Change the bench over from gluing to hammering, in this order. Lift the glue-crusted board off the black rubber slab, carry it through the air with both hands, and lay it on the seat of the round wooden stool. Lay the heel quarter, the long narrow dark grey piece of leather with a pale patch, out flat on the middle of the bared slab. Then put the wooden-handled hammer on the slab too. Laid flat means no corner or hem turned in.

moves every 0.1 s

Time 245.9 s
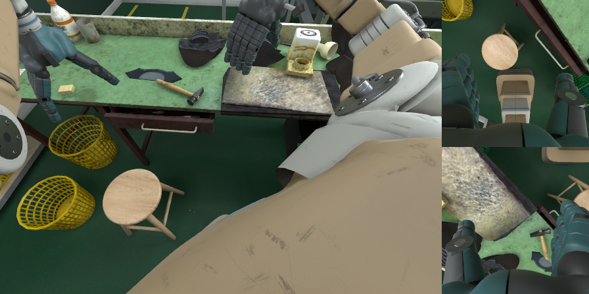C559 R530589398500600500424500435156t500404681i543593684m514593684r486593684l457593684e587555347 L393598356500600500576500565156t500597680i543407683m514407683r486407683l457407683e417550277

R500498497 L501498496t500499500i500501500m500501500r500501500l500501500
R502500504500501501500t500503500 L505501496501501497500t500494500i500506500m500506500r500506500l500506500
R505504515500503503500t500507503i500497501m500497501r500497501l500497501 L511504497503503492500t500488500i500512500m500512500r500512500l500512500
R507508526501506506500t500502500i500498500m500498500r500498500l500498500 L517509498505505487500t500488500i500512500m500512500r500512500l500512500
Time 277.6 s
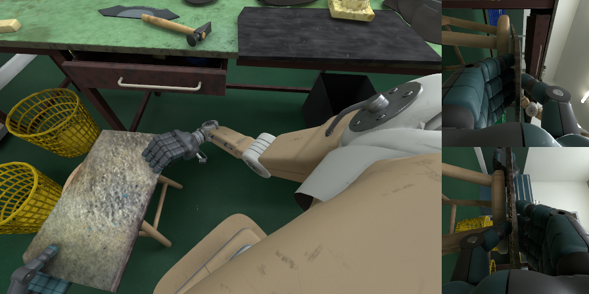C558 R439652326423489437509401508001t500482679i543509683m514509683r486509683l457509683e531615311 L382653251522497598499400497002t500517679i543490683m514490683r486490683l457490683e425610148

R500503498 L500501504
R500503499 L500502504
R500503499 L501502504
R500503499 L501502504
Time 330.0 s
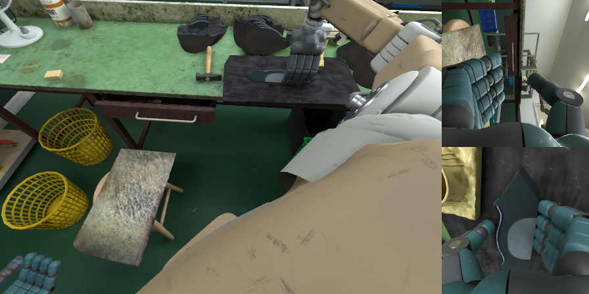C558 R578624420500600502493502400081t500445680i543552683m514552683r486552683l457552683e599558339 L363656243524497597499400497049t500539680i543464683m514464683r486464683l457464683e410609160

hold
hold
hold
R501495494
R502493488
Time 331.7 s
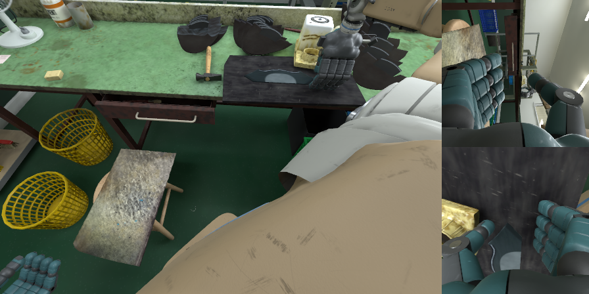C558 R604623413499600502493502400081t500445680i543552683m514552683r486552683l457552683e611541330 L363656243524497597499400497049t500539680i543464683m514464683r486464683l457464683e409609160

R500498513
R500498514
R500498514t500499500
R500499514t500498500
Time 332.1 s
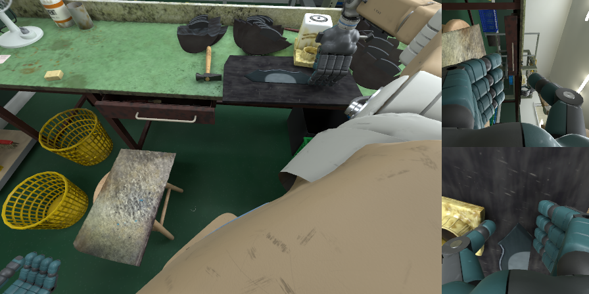C558 R604622419499600502493502400079t500447680i543552683m514552683r486552683l457552683e605550335 L363656243524497597499400497049t500539680i543464683m514464683r486464683l457464683e410609160

R500498514
R500498513t500497500
R500498507
Rt500496500
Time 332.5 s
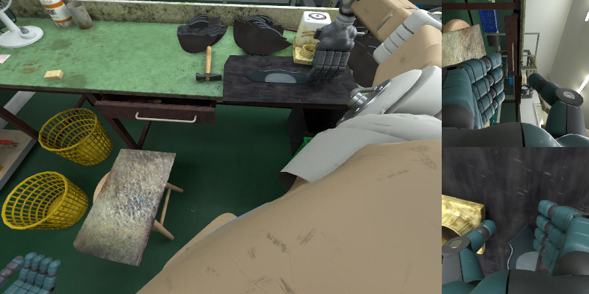C558 R605623424499600501493501400079t500447680i543552683m514552683r486552683l457552683e598554341 L363656243524497597499400497049t500539680i543464683m514464683r486464683l457464683e410609160

hold
hold
hold
hold
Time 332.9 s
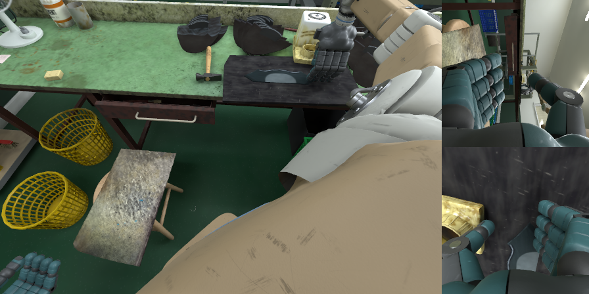C558 R605623424499600502493502400081t500445680i543552683m514552683r486552683l457552683e598554341 L363656243524497597499400497049t500539680i543464683m514464683r486464683l457464683e410609160

hold
Rt500499500
Rt500501500
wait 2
R501493494
R500487489500499500500
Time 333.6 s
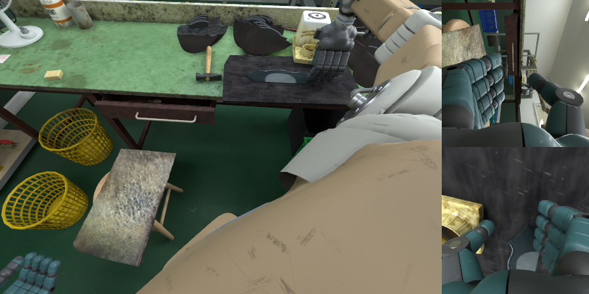C558 R605622424499600502493502400081t500445680i543552683m514552683r486552683l457552683e599553340 L363656243524497597499400497049t500539680i543464683m514464683r486464683l457464683e410609159

R499481485500496499500
R497477484499491498500t500503500i500497500m500497500r500497500l500497500
R490475484496482497500t500509500i500491500m500491500r500491500l500491500
R482475484494474496500t500512500i500488500m500488500r500488500l500488500
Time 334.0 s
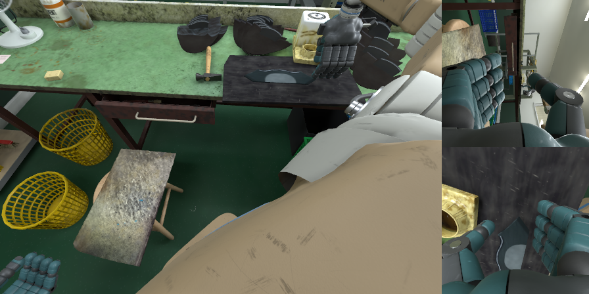C558 R603614418503600500508500400076t500447680i543549683m514549683r486549683l457549683e605544336 L363656243524497597500400497049t500539680i543464683m514464683r486464683l457464683e409609160

R470477486494468498500t500512500i500489500m500489500r500489500l500489500
R459480488493466502500t500502500i500499500m500499500r500499500l500499500
R450486496495469506500t500505499i500498500m500498500r500498500l500498500
R444492505497474509500t500504500i500497500m500497500r500497500l500497500
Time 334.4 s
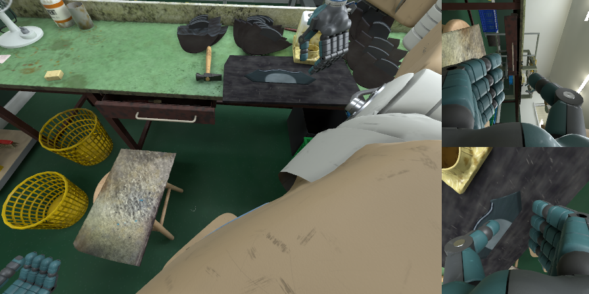C558 R589606414505600493549492413060t500455680i543541683m514541683r486541683l457541683e603544338 L363656243524497597499400497049t500539680i543464683m514464683r486464683l457464683e410609160

R442495512499480511500t500503500i500499500m500499500r500499500l500499500
R442496516500484511500t500506500i500498500m500498500r500498500l500498500
R443496517501486510500t500501500i500499500m500499500r500499500l500499500
R443496517502487508500t500503500i500498500m500498500r500498500l500498500
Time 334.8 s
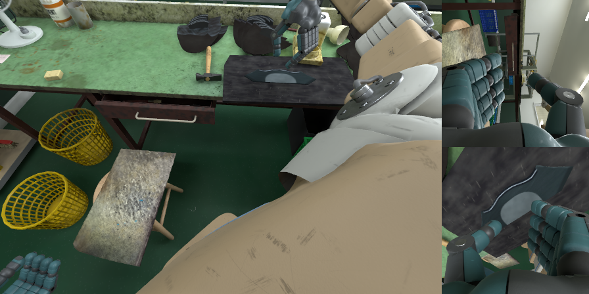C558 R561605421490599491575502434053t500459680i543539683m514539683r486539683l457539683e587555348 L363656243524497597499400497049t500539680i543464683m514464683r486464683l457464683e410609159

R444495517502487507500t500501500
R443494516503487506500t500501500
R442493514503487504500t500499500
R442492513503486502500t500499500
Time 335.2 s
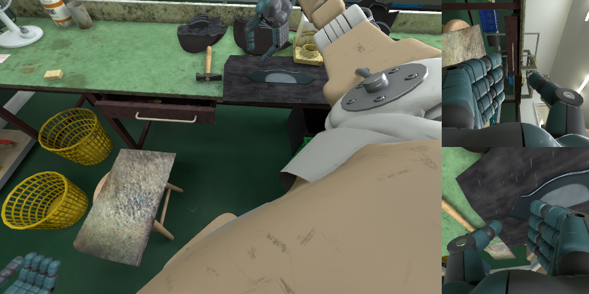C558 R536603428483598491586510450052t500460680i543537683m514537683r486537683l457537683e567558356 L363656243524497597499400497049t500539680i543464683m514464683r486464683l457464683e410609159

R442490511504485501500
R442489508505485499500
R442488505505484496500
R441487502506483495500
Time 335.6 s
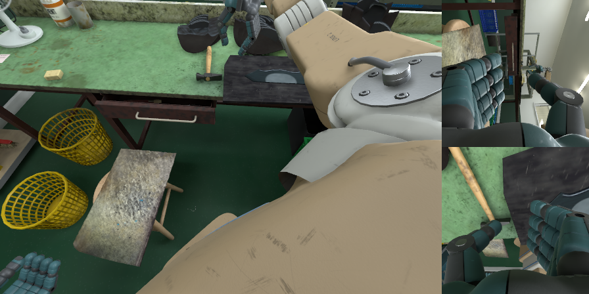C558 R511600433487599492596511473052t500459680i543537683m514537683r486537683l457537683e542554361 L364656243524497597499400497049t500539680i543464683m514464683r486464683l457464683e411609159

R445487499506483494500
R453488496506485493500
R461489495506488494500
R471491495505491496500
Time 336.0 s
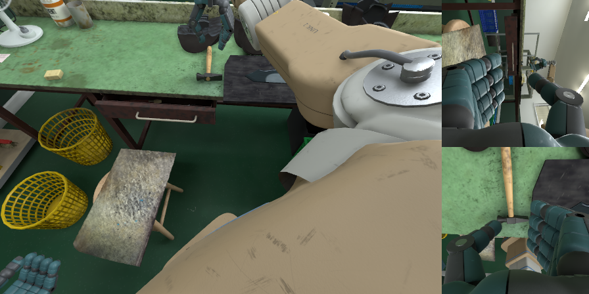C558 R492596433497600497600503494052t500459680i543537683m514537683r486537683l457537683e523549360 L364656243524497597499400497049t500539680i543464683m514464683r486464683l457464683e411609159

R485495496
R497498498501499500500
hold
hold
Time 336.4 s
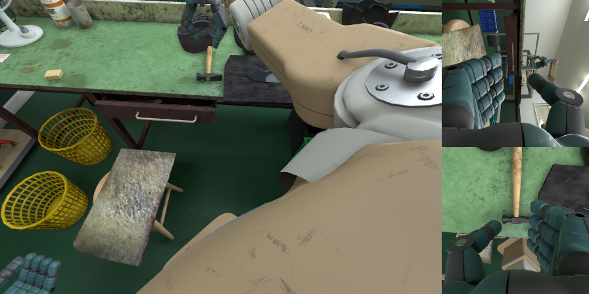C558 R486594433500600501600500501052t500459680i543537683m514537683r486537683l457537683e520549359 L364656243524497597499400497049t500539680i543464683m514464683r486464683l457464683e411609159

hold
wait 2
R503500498
hold
hold
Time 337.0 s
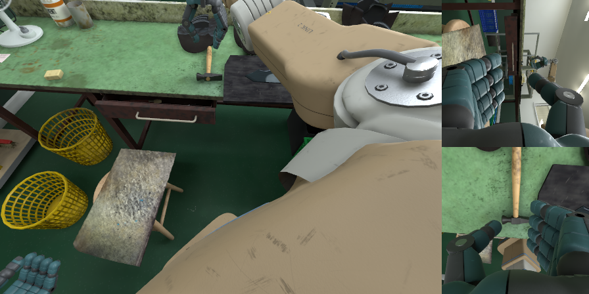C558 R486595433499600501600501500052t500459680i543537683m514537683r486537683l457537683e520549359 L364656243524497597499400497049t500539680i543464683m514464683r486464683l457464683e411609159

hold
R502500498 L501500499
R502506498e495504500 L501506499e498508503
R501515498e496515501 L501514500e498517502
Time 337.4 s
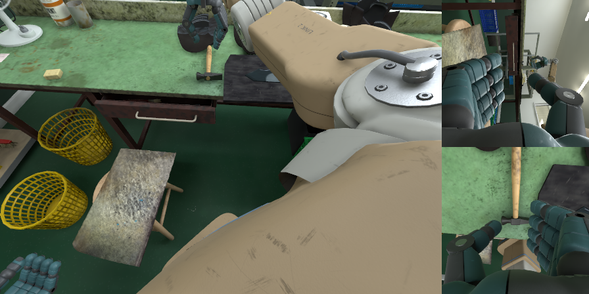C558 R486595433499600501600501500052t500459680i543537683m514537683r486537683l457537683e521549359 L364657243524497597499400497049t500539680i543464683m514464683r486464683l457464683e411609159

R501523497e496523502 L501521500e498522503
R501526498500500500500e497525502 L501525499500500500500e496523507
R502523498e497523502 L501523499e497522507
R502520498e497521502 L501520500e497521504
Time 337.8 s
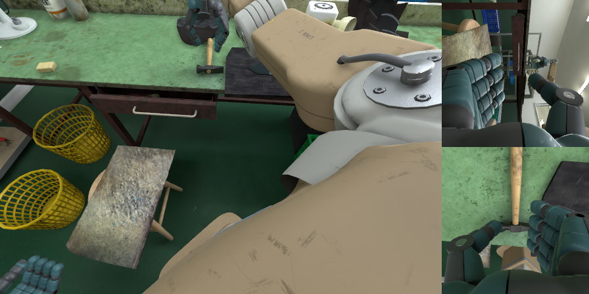C558 R487597431500600500600500500052t500459680i543537683m514537683r486537683l457537683e523553358 L365658241524497597499400497049t500539680i543464683m514464683r486464683l457464683e412609159

R502517498e497520503 L501517500e498520502
R501518498e497521503 L501517499e498520501
R501516498e496520503 L500516499e498519500
R501510498e496516504 L500510500e499518496
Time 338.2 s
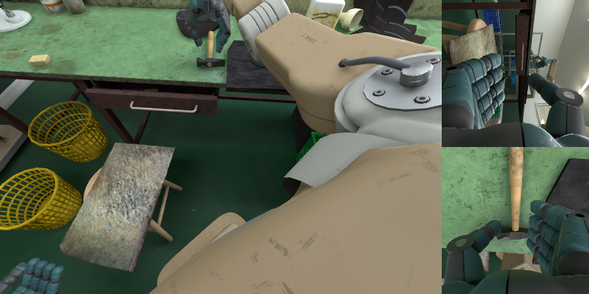C558 R489596429500600501600500500052t500459680i543537683m514537683r486537683l457537683e525555358 L367658239525497597499400497049t500539680i543464683m514464683r486464683l457464683e413608156

R501501499
hold
hold
hold
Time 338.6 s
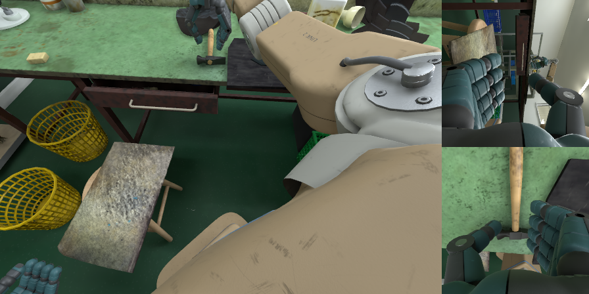C558 R489594429499600501600501500052t500459680i543537683m514537683r486537683l457537683e526554358 L367656239524497597499400497049t500539680i543464683m514464683r486464683l457464683e413608154

hold
R501504502
R500508505
R500513506
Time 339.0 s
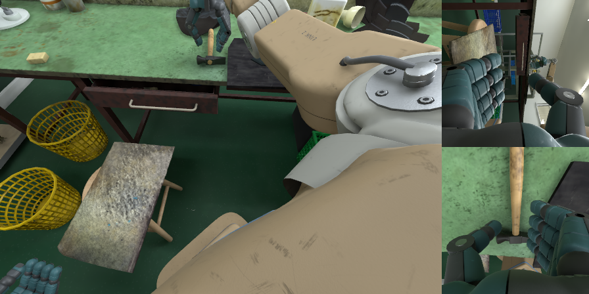C558 R489597431500600500600500500052t500459680i543537683m514537683r486537683l457537683e524553358 L367656239524497597499400497049t500539680i543464683m514464683r486464683l457464683e414608154

R500516505
R501518502
R501517499
R502514498
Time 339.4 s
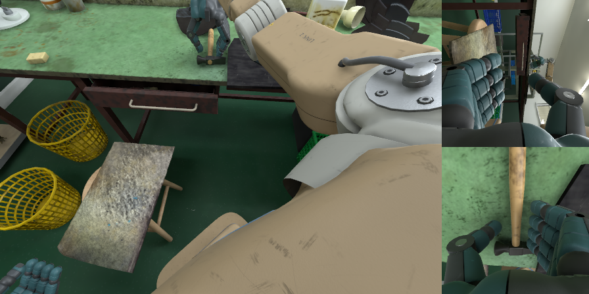C558 R489605432500600500600500500052t500459680i543537683m514537683r486537683l457537683e523554358 L367656239524497597499400497049t500539680i543464683m514464683r486464683l457464683e414608154

R501510498
R501505498
hold
Rt500501500
